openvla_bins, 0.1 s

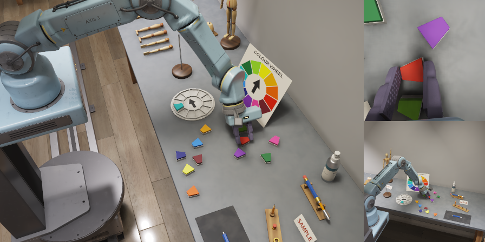R 178 56 1143, 22 93 29, -96 26 -12, 29. Camera 1576, -7 -66 -75

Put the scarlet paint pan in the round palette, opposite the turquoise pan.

128 125 125 128 128 128 85
